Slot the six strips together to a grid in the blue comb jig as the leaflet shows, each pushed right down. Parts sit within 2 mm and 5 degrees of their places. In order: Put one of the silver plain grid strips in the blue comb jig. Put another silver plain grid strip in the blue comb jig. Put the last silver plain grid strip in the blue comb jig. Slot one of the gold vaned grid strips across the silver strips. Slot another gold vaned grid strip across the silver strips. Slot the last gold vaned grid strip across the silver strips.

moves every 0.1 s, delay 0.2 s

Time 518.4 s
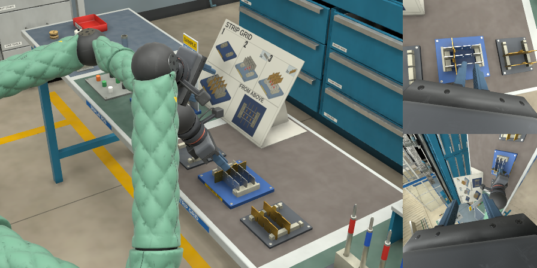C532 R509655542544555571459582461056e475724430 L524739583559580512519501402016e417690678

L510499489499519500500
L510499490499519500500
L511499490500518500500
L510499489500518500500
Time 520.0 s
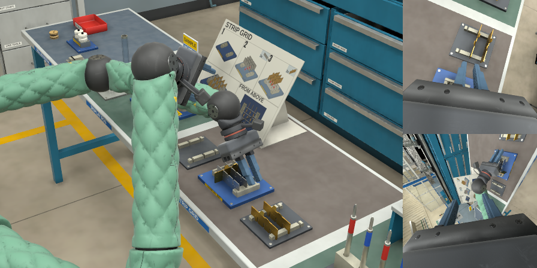C532 R509655542544555571459582461056e475724429 L543740564537580453422500438016e424709670

L503506493
L500502497500501499500
L499499500
hold
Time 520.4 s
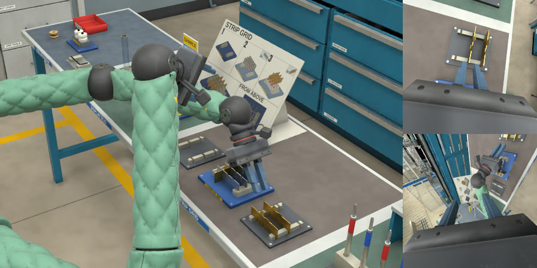C532 R509655542544555571459582461056e475724430 L546743561531580449415500447016e427713664

hold
hold
hold
hold
L498497500
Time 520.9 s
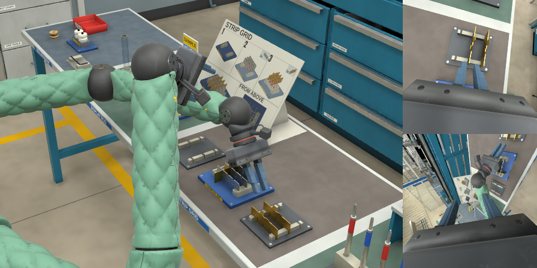C532 R509655542544555571459582461056e475724430 L546744561532580449415500448016e427714664

hold
L499498500
hold
L499499500
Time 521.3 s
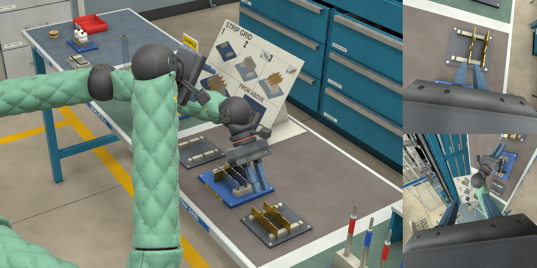C532 R509655542544555571459582461056e475724430 L546743561532580449415500447016e427714664

L501504498
L503510494
L505515491500499501500
L506517489
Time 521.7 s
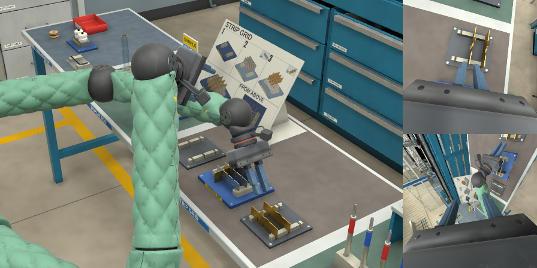C532 R509655542544555571459582461056e475724430 L547745560532580449415500448016e427714663

L505515489
L503512492
L501505497
hold
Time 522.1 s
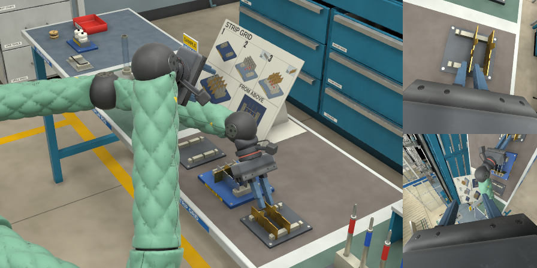C532 R509655542544555571459582461056e475724430 L550752555531580449415499447016e429718657

hold
hold
L499498500500500500484
hold
hold
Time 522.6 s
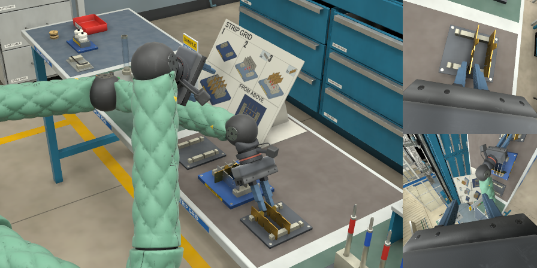C532 R509655542544555571459582461056e475724430 L550754555531580449415499447016e430719656

hold
hold
hold
L498496500
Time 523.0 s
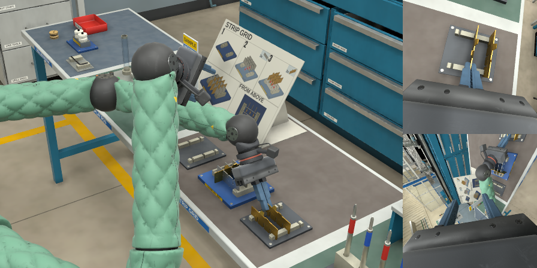C532 R509655542544555571459582461056e475724430 L550754555531580449415499447001e430719656

L498491500
L498483501
L497471502500497499500
L495464504500494499500
L492469508500489500500
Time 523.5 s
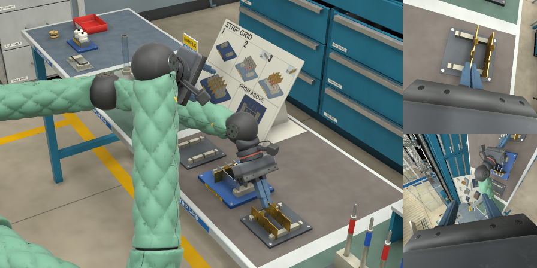C532 R509655542544555571459582461056e475724430 L550751555531580449415499447001e430717656

L490481512500484500500e495481511
Re500505501 L489491512500482500500
L489495512500482500500e495487510
L489495512500482500500
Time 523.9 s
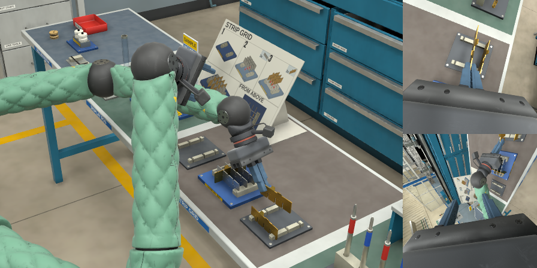C532 R509655542544555571459583461056e476724430 L548739558539580455425500434001e427707662

L488500513500482500500
L489498513500482500500
L489498513500481500500
L488498513500481500500
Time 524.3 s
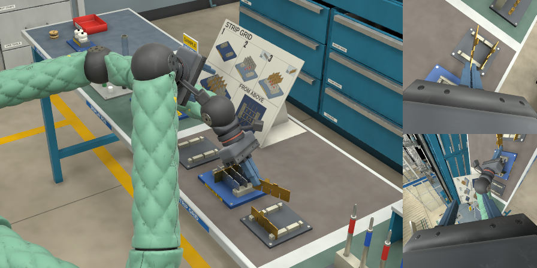C532 R509655542544555571459582461056e475724430 L543738563550580467445500417001e424700668

L487498513500482500500
L488498513500482500500
L488498513500482500500
L488499513500482500500
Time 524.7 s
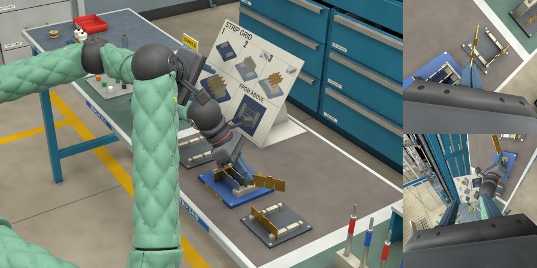C532 R509655542544555571459582461056e475724430 L539739568557580482470500405001e422693672

L487498513500482500500
L487497513500482500500
L486498513500482500500
L487499513500481500500
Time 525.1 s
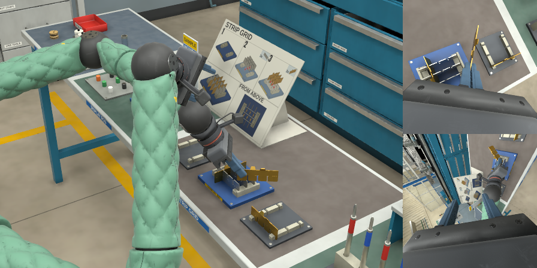C532 R509655542544555571459582461056e475724430 L534738574560580497496499400001e420689673

L487499513500482500500e503494492
L486498513501482500500e503494492
L486497513501482500500e504498492
L486500512500483500500e505501492
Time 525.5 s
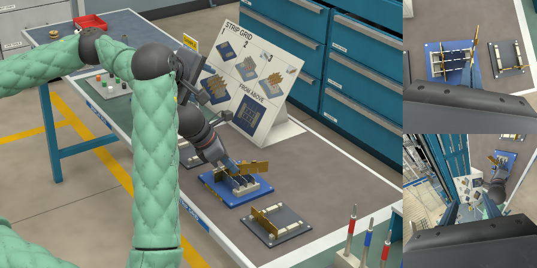C532 R509655542544555571459582461056e475724430 L529739579559580513524499403001e420686672

L488502511500484500500
L491504508500489500500
L494506504500493500500
L496504502
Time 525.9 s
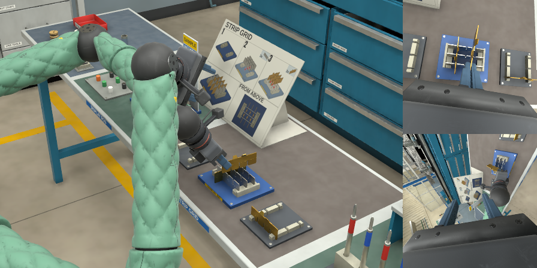C532 R509655542544555571459582461056e475724430 L524739584553580528547499412001e420683671

L498500501500499500500
hold
hold
L499500499
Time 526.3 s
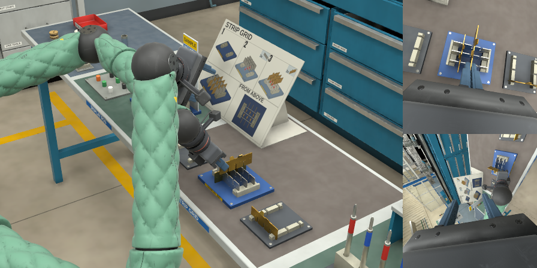C532 R509655542544555571459582461056e475724430 L523741586551580531553499415001e421684671

L499503499
L499506499
L499507500
L499509500
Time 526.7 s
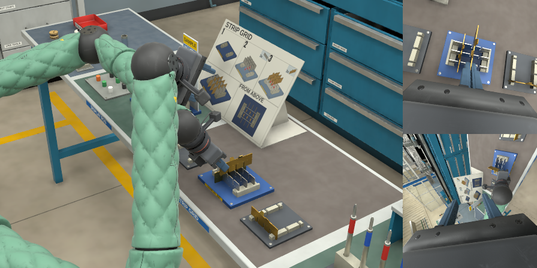C532 R509655542544555571459582461056e475724430 L523742585551580531553500415001e421685670

L498510501
L498510500
L499510501
L499510500
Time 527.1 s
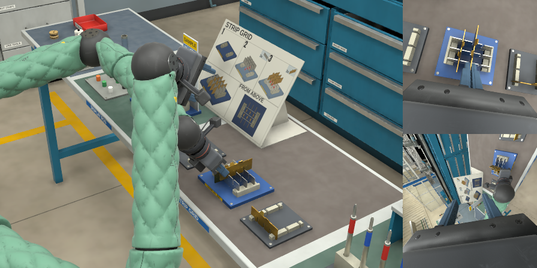C532 R509655542544555571459582461056e475724430 L523747585551580531553499415001e421687670

L499509500
L499507500
L499505500
hold
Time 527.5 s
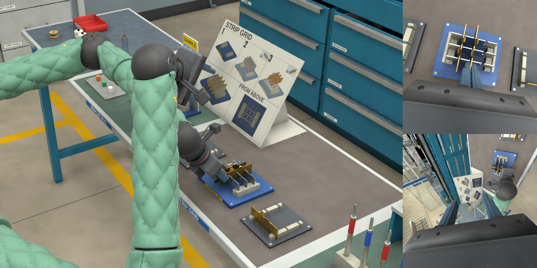C532 R509655542544555571459582461056e475724430 L523751585551580532553500415001e422690670

hold
hold
hold
L498501500500500500515
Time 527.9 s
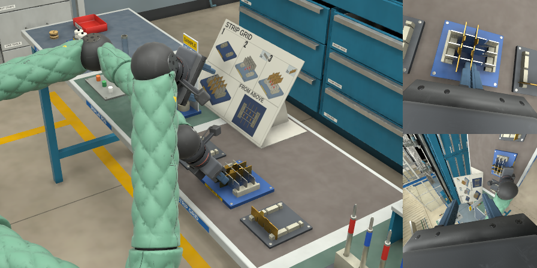C532 R509655542544555571459582461056e475724429 L523753585551580532553500415001e422691670

hold
hold
hold
L498493500
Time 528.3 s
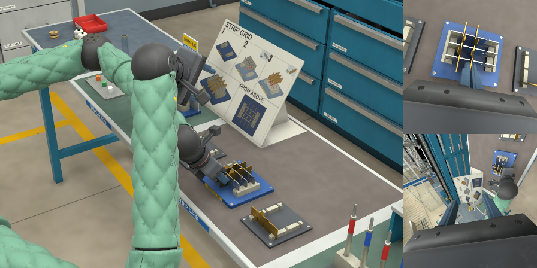C532 R509655542544555571459582461056e475724429 L523753585551580532553500415011e422691670

L497487500
L496478498500502500500
L495468494500505500500
L497469491500509500500e497487500
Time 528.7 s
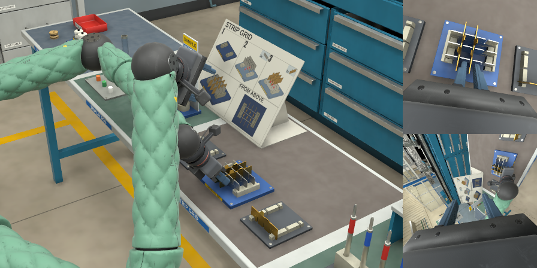C532 R509655542544555571459582461056e475724430 L523751585551580532553500415016e422690670

L502477490500514499500
L505488489500517500500
L506494489500518500500
L506496490500518500500
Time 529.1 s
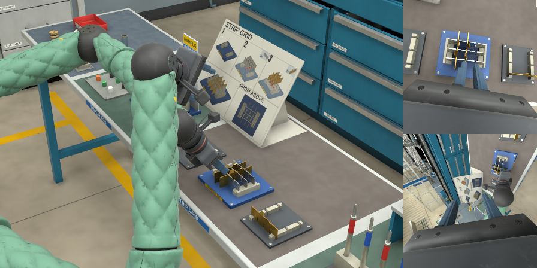C532 R509655542544555571459582461056e475724430 L522740582555580525542500409016e420684671

L506497490500519500500
L506498490500519500500
L505499489499518499500
L505499489499518499500
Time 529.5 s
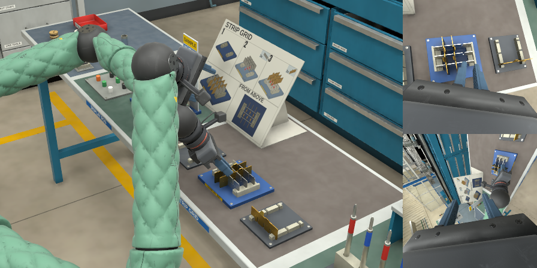C532 R509655542544555571459582461056e475724430 L526739577559580510516500401016e419686674

L506499490500519500500
L506499490500518500500e503510498
L505498490500518500500
L504498490500518500500
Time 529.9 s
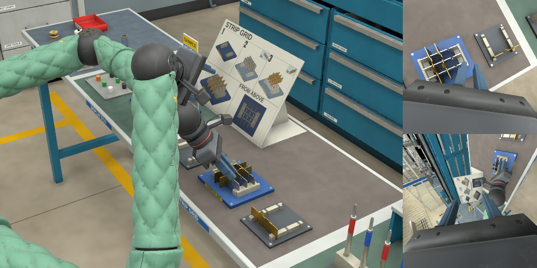C532 R509655542544555571459582461056e475724430 L528739572560580493488500401016e418689676

L504499490499518500500
L505499490499519499500
L504499490500519499500
L504498490500518500500
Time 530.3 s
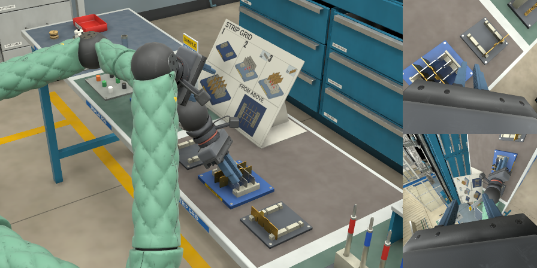C532 R509655542544555571459582461056e475724430 L531739568556580477462500407016e419693677

L504498489500518500500
L504499490500518500500
L504499490500519500500
L503501489500518500500
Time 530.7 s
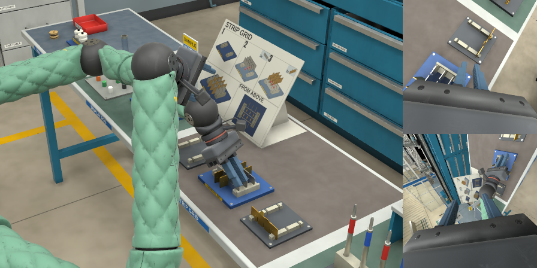C532 R509655542544555571459582461056e475724430 L534740563548580463439500421016e420699675

L504503488500517499500
L505505489500514499500
L504507490500509500500
L502505494500504500500
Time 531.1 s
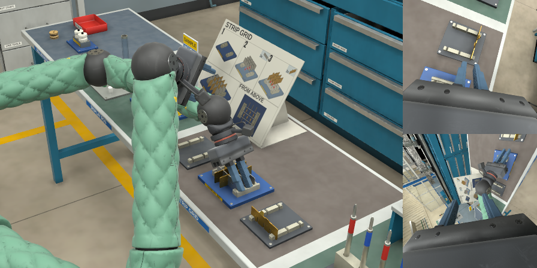C532 R509655542544555571459582461056e475724430 L536741558536580452420501440016e423706671

hold
L499499500
hold
hold
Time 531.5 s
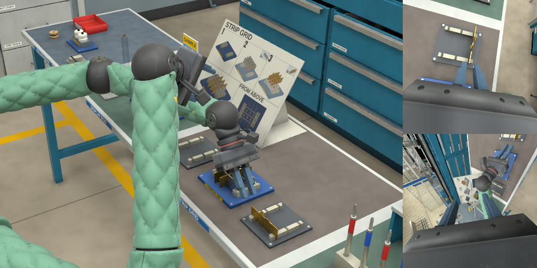C532 R509655542544555571459582461056e475724430 L538743555532580449415500447016e425709667

L501504497
L503510494
L505515490
L506517489499500500500
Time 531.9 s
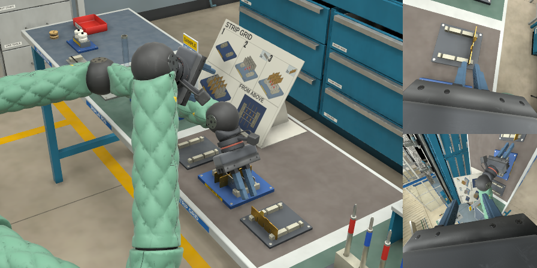C532 R509655542544555571459582461056e475724430 L538745554532580449415500447016e425710667

L506516489
L504512492
L501505496
L499500499500500500500
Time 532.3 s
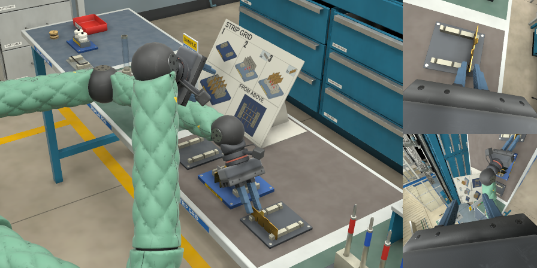C532 R509655542544555571459582461056e475724430 L541752550532580449415500447016e428714662

hold
hold
L499498500500500500484
hold
hold
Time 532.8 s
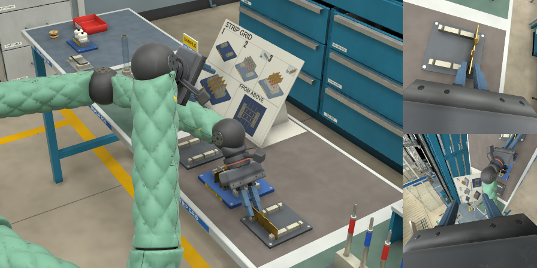C532 R509655542544555571459582461056e475724430 L542754549532580449415500447016e428715661

hold
L498496501
L498491501
L498483500
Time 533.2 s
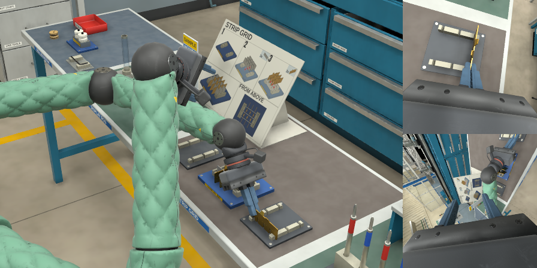C532 R509655542544555571459582461056e475724430 L542754549531580449415499447001e428715660

L498472502500497500500
L497465504500493500500
L496470508500488499500
L494481511500484499500
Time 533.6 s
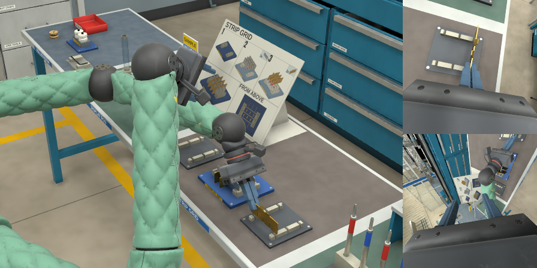C532 R509655542544555571459582461056e475724430 L542747549532580449416499446001e428711661

L494490513500482500500e496480506
L494494512500482500500e497483504
L494496512500482500500e497485503
L493497513500482500500e498488502
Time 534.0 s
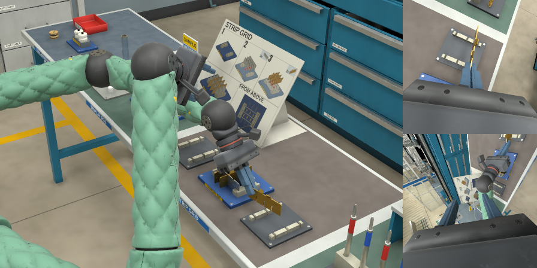C532 R509655542544555571459582461056e476724430 L540739554543580457430500429001e425700665

L493498513500482500500e499490500
L493498512500481500500
L493498512500482500500
L493498513500482500500
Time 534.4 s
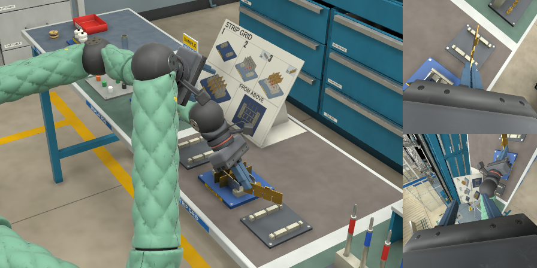C532 R509655542544555571459582461056e475724430 L538738559553580470451500413001e423693669

L493498514500482500500
L492498513500481500500
L492498513500481500500
L492498512500482500500
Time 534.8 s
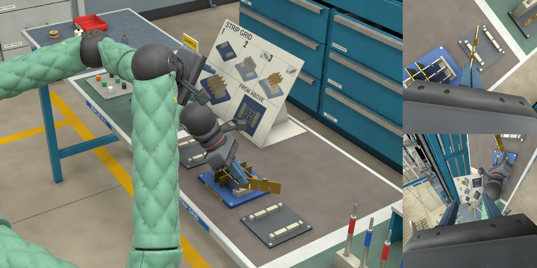C532 R509655542544555571459582461056e475724429 L535738564558580485476500403001e422687669

L492499513501482500500
L492498513501482500500e503493490
L492497513500482499500
L491497513500482499500
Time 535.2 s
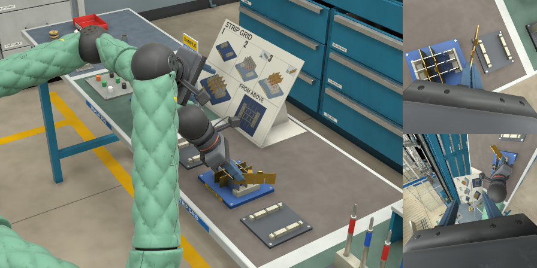C532 R509655542544555571459582461056e475724429 L533739569560580502503500400001e422683668

L491499513500482500500
L491499512500482500500
L491500512500483500500
L491501511501484500500
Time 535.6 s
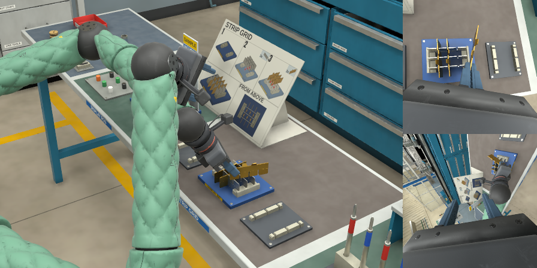C532 R509655542544555571459582461056e475724430 L530738575558579518530499405001e422679666

L493503508501488500500
L496505505500493500500
L498504503
hold
